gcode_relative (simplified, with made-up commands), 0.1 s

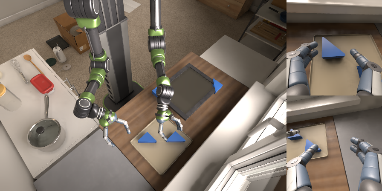R 501 -422 1020, 82 -7 -57, -9 -100 0, 83, tips 0 -51 145, 12 49 147, -12 49 147. L 658 -187 952, 78 -11 -62, -13 -99 0, 84, tips 0 51 146, 12 -50 147, -12 -50 146. Base. Camera 782 -532 1869, -38 37 -85, 69 73 0

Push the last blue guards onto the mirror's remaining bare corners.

T1 G91 G1 X0.0 Y0.0 Z0.0 A0.0 B0.0 C0.0 S83.7
T2 G91 G1 X0.2 Y-0.4 Z-8.9 A0.4 B-0.3 C0.0 S84.2
